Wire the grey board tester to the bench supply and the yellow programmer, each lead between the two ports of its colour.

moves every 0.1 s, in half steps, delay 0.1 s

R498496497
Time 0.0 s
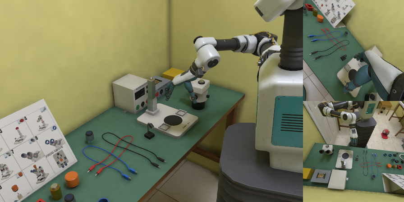C531 R523661514500600500405500530096t515488623i521606624m504606625r487607622l472604602e615615547

Rt500499499i500502499
Rt500492497i500509496m500505498r500503499
Rt500484492i500516491m500514492r500510495l499505497
Rt500480486i500521485m500516489r500517489l499510493
Rt499484487i500518485m500514488r500517487l498516486
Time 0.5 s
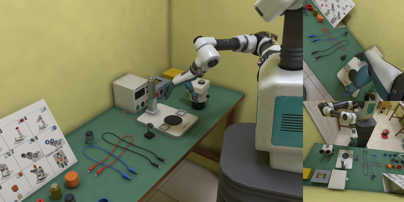C531 R523661514500600500405500530096t515472615i521620617m504619618r487617616l471609599e615615547

Rt498491491m500512490r500510491l499513488
Rt500497496r500508493
Rl500505495
Rl499504495
R498498497500502500500
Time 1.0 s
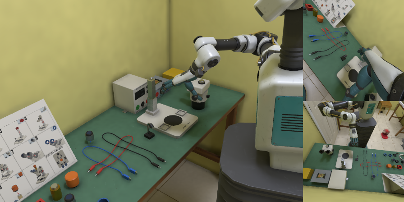C531 R523661514500600500405500530096t515464606i521630607m504630608r487630605l470622587e615615547

R499500498497506500500
R500502503494514499500
R500504507490524500500
R500506510487532499500
R500508514484536499500
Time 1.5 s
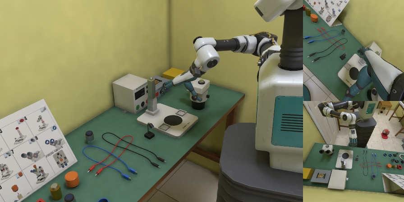C531 R523662516500600494409502542096t515464606i521630607m504630608r487631605l469625584e615615547

R500508514484536499500
R500506514486536500500
R500506514486538500500
R502508513486538500500
R501508512486538500500
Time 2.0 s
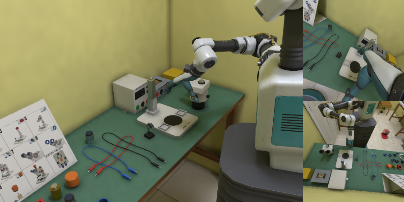C531 R524665520496598481427510568096t515464606i521630607m504630608r487631605l469625584e615617547

R502508513486538500500
R502506513486536500500
R504506512487536499500
R502506510487538499500
R502506510486538500500
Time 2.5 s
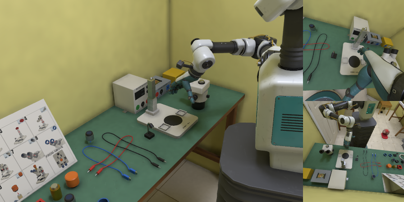C531 R524667524487595471456521587096t515464606i521630607m504630608r487631605l469625584e615620546

R502506510486538500500
R504506509487538499500
R503506508486538500500
R504506509486538500500
R504504509487536499500
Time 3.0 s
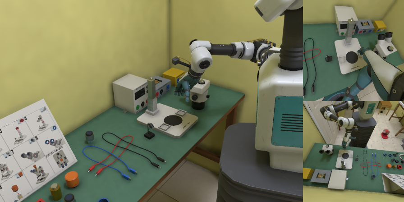C531 R525669526477591465484532593096t515464606i521630607m504630608r487631605l469625584e614623546

R503504508487536499500
R503504508486538500500
R503506505487538502500
R503506505487538499500
R503504505487538499500
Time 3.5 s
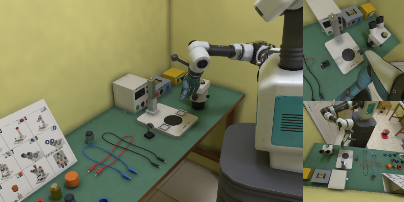C531 R526671529464586464517544588096t515464606i521630607m504630608r487631605l469625584e614627545

R502504506487538499500
R503504505488538501500
R502504503487538499500
R504502502487538499500
R503502500487538499500
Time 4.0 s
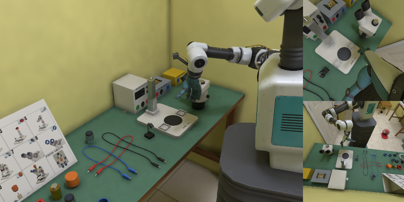C531 R526673531453582468545553572096t515464606i521630607m504630608r487631605l469625584e613631544

R502502503488538501500
R502502503487538499500
R501502502487538499500
R501502502487540499500
R501502502489538498500
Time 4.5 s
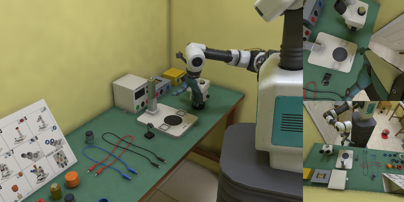C531 R526674532444580477565560546096t515464606i521630607m504630608r487631605l469625584e611634543

R500502500489538498500
R500502500489538498500
R500500500489538498500
R500500500489538498500
R500500500489538498500
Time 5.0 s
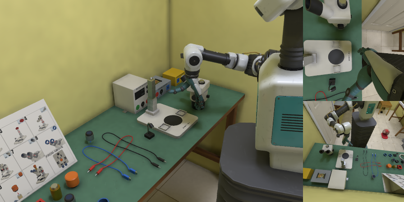C531 R526675533440579488577561519096t515464606i521630607m504630608r487631605l469625584e610638542

R500502500489538498500
R498502501489538498500
R497500500488538496500
R497500500488540496500
R497500500488540496500
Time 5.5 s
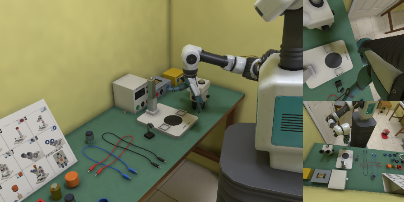C531 R526676534440580500579560486096t515464606i521630607m504630608r487631605l469625584e607641541

R498500501489538495500
R497500500489536495500
R497500500492528496500
hold
R500498497500504500500
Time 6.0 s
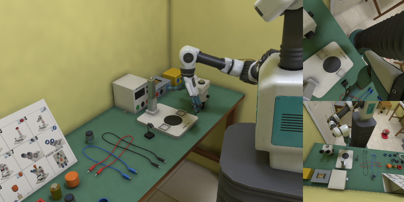C531 R525677536444583510573554458096t515464606i521630607m504630608r487631605l469625584e605645539

R500496497
hold
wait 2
R499496496
R499494496
hold
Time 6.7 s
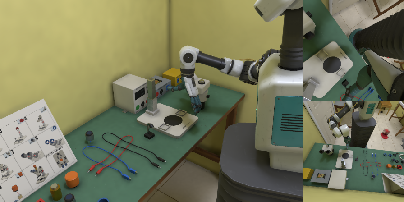C531 R525677535444582511573554458096t515464606i521630607m504630608r487631605l469625584e604645539

hold
R500496497500502500500
R499498498496514498500
R497500500490530497500
R496502501489538495500
R494500502488538494500
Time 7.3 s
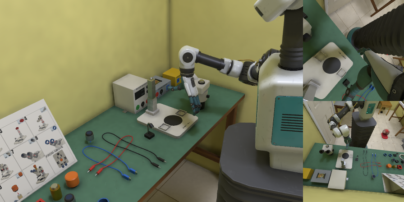C531 R525677535447583513569552449096t515464606i521630607m504630608r487631605l469625584e603646539

R493500500488538494500
R493502500488538494500
R494502502490538492500
R494502502490538492500
R494502502490538492500
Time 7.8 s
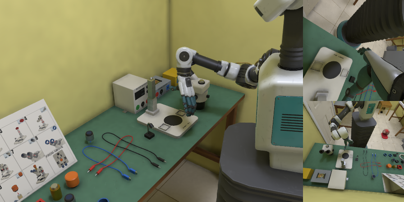C531 R524678537458588521550542424096t515464606i521630607m504630608r487631605l469625584e600648537

R492502503491538494500
R491502504491538494500
R491502504490538492500
R491502504490538492500
R491502504490538492500
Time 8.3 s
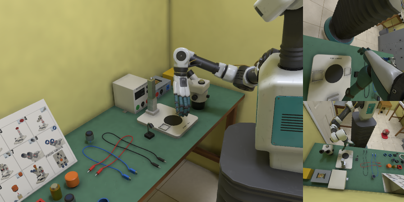C531 R522680538473593525521531407096t515464606i521630607m504630608r487631605l469625584e596650536

R490502507490538492500
R490502507490538492500
R490504507490538492500
R489504505490538492500
R489502505489538491500
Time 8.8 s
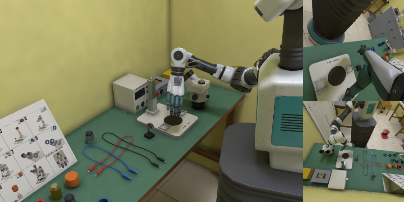C531 R520682540488597522491521403096t515464606i521630607m504630608r487631605l469625584e594651535

R489502508489538491500
R490504507490536492500
R492504506491532494500
R492500503494522495500
R496498501497514495500
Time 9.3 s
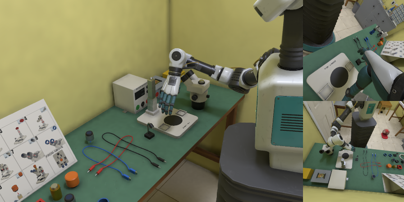C531 R518683542500599515464515408096t515464606i521630607m504630608r487631605l469625584e592652535

hold
R502498499500502500500
hold
hold
hold
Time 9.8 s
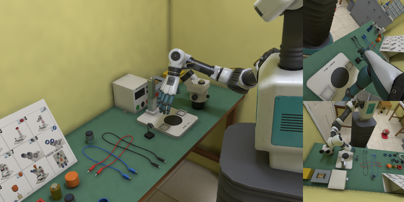C531 R517684543503599513459514410096t515464606i521630607m504630608r487631605l469625584e592652535

R500492497
R500480497e502486499
R500466497501500502500e500470497
R500452497e501456494
R502444496e499452496
R500438497e496450498
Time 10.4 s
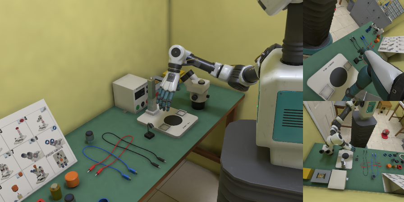C531 R517678543502599514459514410096t515464606i521630607m504630608r487631605l469625584e592647534

R500446497e498454497
R500454497e499456496
R502456499e499456496
R502454499e499454496
R500454497e499454496
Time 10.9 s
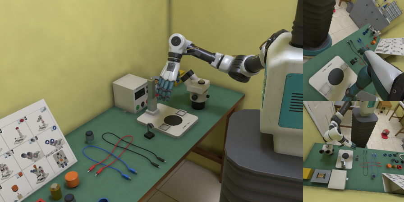C531 R517665543503599514459514410096t515464606i521630607m504630608r487631605l469625584e591635533

R502456496e499454496
R502456496e500454497
R500454497e500454497
R500454497e499454498
R500460497e500456497
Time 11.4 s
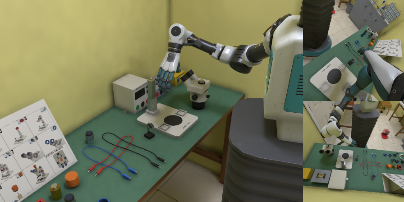C531 R517654543503599514459514410096t515464606i521630607m504630608r487631605l469625584e590624532

R502472496e502462496
hold
R502494499
hold
hold
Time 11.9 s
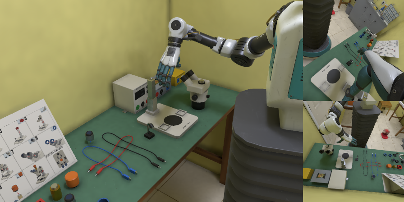C531 R517649542503599514459514410096t515464606i521630607m504630608r487631605l469625584e591617531

R500494497500500500500
R500494497
B499499500
B498494498
B495486495
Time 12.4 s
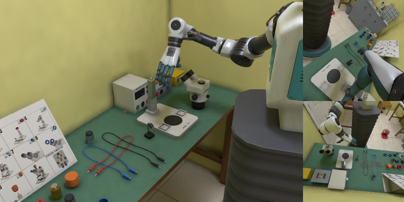C531 R517649543503599514459514410096t515464606i521630607m504630608r487631605l469625584e591617532

B492479492
B490473491
B489467489
B487464488
B486463487
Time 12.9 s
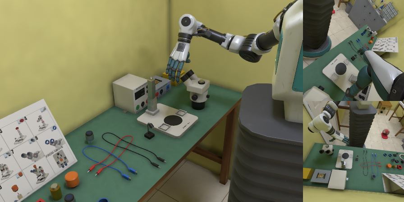C531 R531649557503599513456513411096t515464606i521630607m504630608r487631605l469625584e602617542

B486463488
B487465488
B488468489
R499496496 B490472490
B493478493
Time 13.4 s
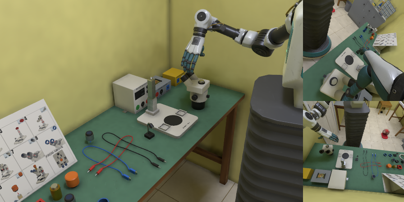C531 R551649577504599513451513414096t515464606i521630607m504630608r487631605l469625584e623617559

B495485495
B497493497
hold
hold
hold
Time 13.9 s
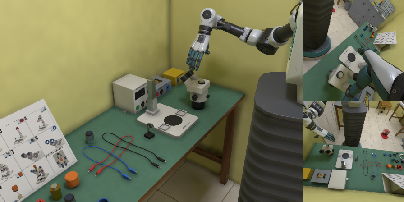C531 R555649580504599513451514414096t515464606i521630607m504630608r487631605l469625584e627617562

hold
hold
hold
hold
hold
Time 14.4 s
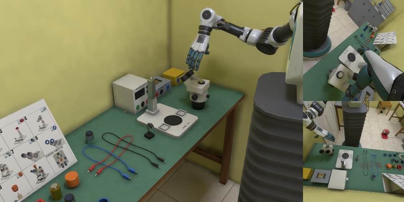C531 R555649581504599513451513414096t515464606i521630607m504630608r487631605l469625584e627617562

R497502502498500501500
R495510511494498502500
R493522522485498503500
R491530529482496505500
R491528526485496506500
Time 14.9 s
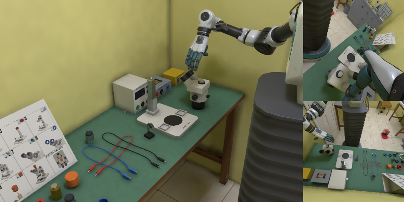C531 R553653584502600505452505413096t515464606i521630607m504630608r487631605l469625584e622617562

R495518513491498504500
R498506504
hold
hold
hold
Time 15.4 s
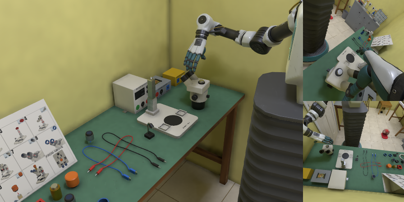C531 R552656586500600500452500412096t515464606i521630607m504630608r487631605l469625584e620616562

hold
hold
hold
R502496496
hold
R503496498
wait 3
R502508496
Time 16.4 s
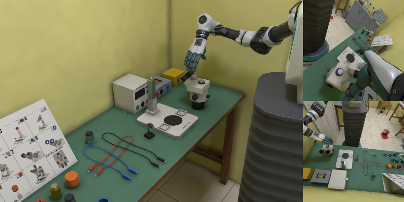C531 R553656587500600500452500412096t515464606i521630607m504630608r487631605l469625584e620616562

R502522496
R504546495
R505560497
R505566497
R502564496
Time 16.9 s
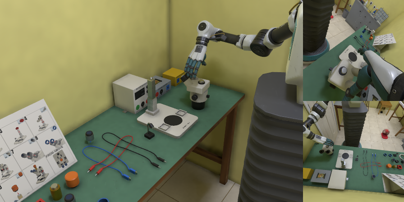C531 R553666586500600500452500412096t515464606i521630607m504630608r487631605l469625584e620618560

R502558496
R502548496
R500536497
R500524497
R500512497500500500500
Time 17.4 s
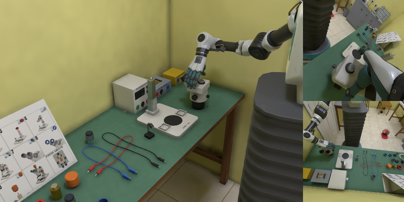C531 R553680586500600500452500412096t515464606i521630607m504630608r487631605l469625584e617621558

hold
hold
hold
Rt500504505i500495505m500495505r500495504l502495506
hold
Ri500495505m500494505r500495504l502495505
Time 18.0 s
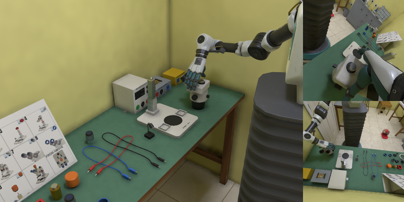C531 R553681586500600500452500412096t515467610i521626610m504627612r487627608l471621589e617621557

Rt500503503i500494505m500494505r500495504l501495505
Rt500503502i500493505m500494504r500496504l501496504
Rt500503502i500493505m500494504r500496504l500497503
Rt500503502i500493505m500494504r500495504l500495504
Rt500503502i500494504m500495504r500494504l500495504
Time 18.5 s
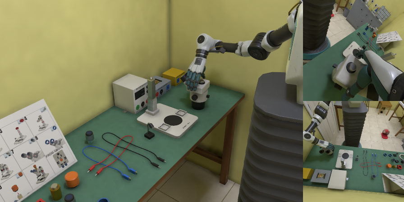C531 R553681586500600500452500412096t515471614i521618617m504619618r487621613l472615594e617621557

Rt500504502i500493504m500495503r500494504l500495504
Rt500504502i500493504m500494503r500494503l500495504
Rt500505503i500493504m500494503r500494503l500495503
Rt500505503i500493503m500495503r500495503l500493504
Rt500505503i500498501m500495503r500496503
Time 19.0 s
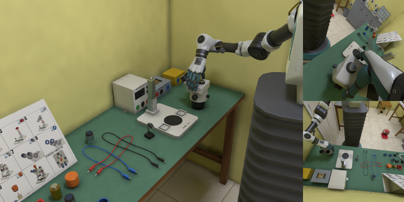C531 R553681586500600500452500412096t515479618i521609623m504609624r488611619l472605602e617621557

Rt500504502m500495501r500496502l500498501
Rt500506503m500495500r500495501
Rt500505503m500495500r500495501
Rt500502501m500495500r500494500
Rt500503501i500495502m500499500r500494500l500505498
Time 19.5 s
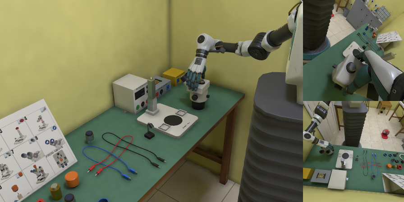C531 R553681586500600500452500412096t515483621i521610623m504603625r488604622l472603603e617621557

Rt501524505i499485505m500493501l500504498
Rt502546503i499473506m500487501r500494501l500501499
Rt503562498i499465506m500481500r500490502l500498501
Rt502560497
Rt501558497m501479500
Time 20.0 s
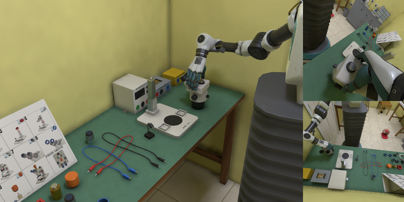C531 R553680587500600500452500412096t516488623i520607624m503603625r487602621l472605601e617621558

hold
Rt500556497i500465506
hold
hold
R505492494
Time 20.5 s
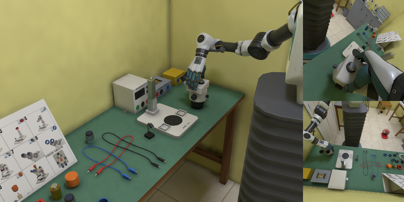C531 R553680587500600500452500412096t515488623i521608623m503603626r487602622l472605602e617621558

R509486489500496500500
R526482474500490500500
R542484463500486500500
R542490466500488500500
R530498476500492500500
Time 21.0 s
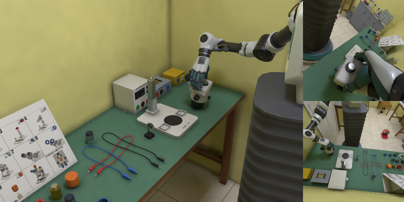C531 R559679581500600500459500409096t515489623i521606624m503603626r486602622l473605601e625624557

R515500487t500556497i500468505r502489502l499498501
R507500493499498498500
hold
Ri500470505r502490501l497499501
hold
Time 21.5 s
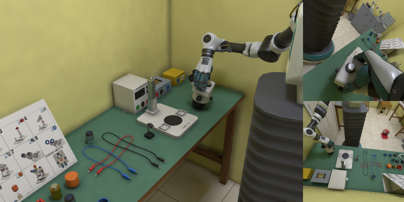C531 R561678580499600500461500408096t514488622i521605624m503603626r487602622l473605601e627624557

R502500496
R502496496
R502490496
R502484496499500496500
R500478497496500491500
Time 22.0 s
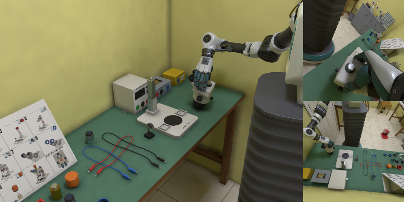C531 R562678580500600500461500408096t514488622i521605624m503603626r487602622l472605602e628624557

R498474497494500487500
R498478497494500487500t500556497i499473504m502479499r502489501l498499501
R499488498496500488500t503553494i499481499m501477499r500492501l501501500
R499494498t511555476i499452485m500470494r499496500
R500494497m500469494r499496499l502499500
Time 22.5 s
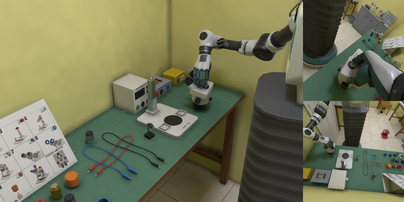C531 R561674580510599496461500408059t511513626i523588629m503585626r488592623l471605602e622622558

Rt511556474i497453484r500496499l501497502
Ri496457486m501476495r500494499l499499501
R505494497500500497500t511562474i497461488m501479496r500493499l500501500
R503494498i498462489m502481496r500493499l500499500
Rr500492499
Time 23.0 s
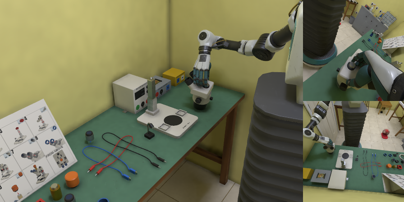C531 R561674580510599495461500408058t513508625i523583627m503580626r488582621l472603603e622622558

Ri497461488m502480495r500493500l500501500
Rt511561474i497460488m501479495r500493500l500503499
R502496503500500500500r500494500
R501498509498500501500r500494499l500499501
R501498512497500502500i497459488m502479495r500494499l500497502
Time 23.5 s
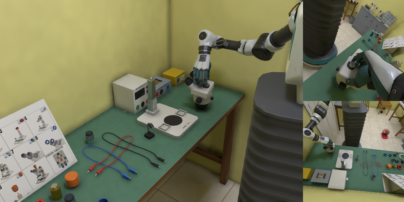C531 R561674581509599495461499408058t516509625i523584626m503580626r488571621l472604602e621621558

R500500514496500501500
R499500516496500501500r500496500l500498501
R499502516495500503500r500496500l500497501
R500504514
R500504514497500502500t506560475l500503498
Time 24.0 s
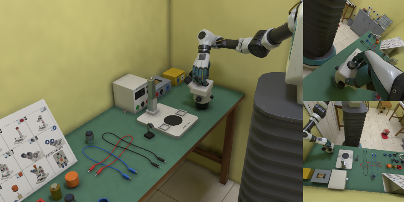C531 R561675585507599491461494408057t517510625i523585626m503579626r488565620l472599605e617619559

R502506513497500502500t505560475r500503501l500505497
R501506509r500505502
R501506504500500500500
Rr500499500l500501500
hold
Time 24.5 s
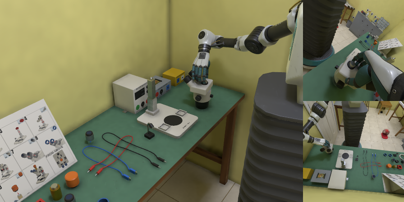C531 R561675588504599488461490408057t517510625i522585626m503579626r488568622l472604602e613615561

hold
R501502494t501534493i498478497m501489498r500501500
R504500495500500500500t500501500i500500501m500500501
Rt500498500i500502500m500502500r500504500l500502498
Rt500497500i500504500m500505500r500505500l500505497
R501498494t500489498i500511499m500511499r500515501l500511492
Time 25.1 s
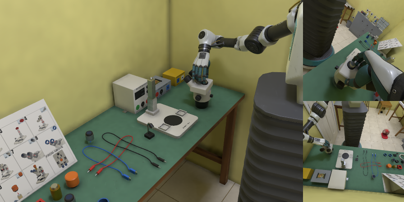C531 R561675588504599488461490408063t517505625i522586627m503580626r488569621l472606601e613615561

R501494494t499491498i499513499m501514499r500517501l500510493
R501488494t498496499i499508499m501508499r500516500l500504497
R501482494t497504501i499499500m501501500r500509499l500497502
R501474492503502500500t497507501i499494500l500495504
R502466489504504502500t498508501i500492500m500498500l500493505
